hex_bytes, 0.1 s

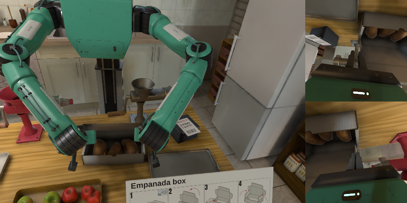R -236 589 572, -10 67 74, -99 3 -16, 2. L 17 559 573, -7 67 74, -100 -3 -6, 12. Base. Camera 717, 4 57 82, 100 -7 0

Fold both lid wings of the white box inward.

7FF7FC800800800800F957B474F7FA7F58A17C8EC3800800800
